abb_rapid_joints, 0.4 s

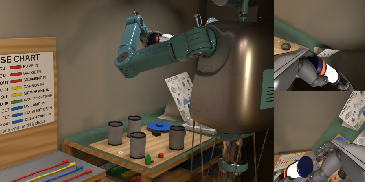R joints 56 27 -19 95 78 -88 108, 526 -101 523, -4 99 -12, 61 -7 -79, 76, tips 15 1 124, 24 93 126, 7 93 125. L joints 63 29 -37 96 83 -71 121, 527 29 543, -2 -100 -1, -58 0 81, 46, tips 15 -17 124, 24 -78 125, 7 -78 125. Torso joints 488. Base. Camera -934 1183 658, 80 -56 -21, -57 -82 3
T_ROB_R: MoveAbsJ [55.9,26.7,-18.8,95.0,78.2,-88.2,108.2], vmax, fine, tool0;
T_ROB_R: g_MoveTo 76.5;
T_ROB_R: Set_thumb [14.9,1.1,124.3];
T_ROB_R: Set_index [23.9,92.6,125.6];
T_ROB_R: Set_middle [6.8,92.5,125.1];
T_ROB_L: MoveAbsJ [63.5,28.8,-36.5,96.3,82.6,-70.6,120.6], vmax, fine, tool0;
T_ROB_L: g_MoveTo 45.9;
T_ROB_L: Set_thumb [15.3,-17.3,124.3];
T_ROB_L: Set_index [24.0,-78.2,125.3];
T_ROB_L: Set_middle [6.6,-78.4,125.1];
Set_torso [487.7];
Set_base [0.0,0.0,0.0];

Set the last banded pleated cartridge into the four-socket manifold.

T_ROB_R: MoveAbsJ [56.0,23.4,-17.8,96.0,77.7,-85.3,115.6], vmax, fine, tool0;
T_ROB_R: Set_thumb [15.1,1.9,124.3];
T_ROB_R: Set_index [23.8,92.8,125.6];
T_ROB_R: Set_middle [6.8,92.7,125.1];
T_ROB_L: MoveAbsJ [63.7,29.0,-36.1,96.3,82.7,-70.7,122.3], vmax, fine, tool0;
T_ROB_L: g_MoveTo 31.0;
T_ROB_L: Set_thumb [16.3,-34.7,121.2];
T_ROB_L: Set_index [22.9,-68.7,124.2];
T_ROB_L: Set_middle [6.1,-68.4,122.8];
Set_base [0.0,-0.1,0.0];
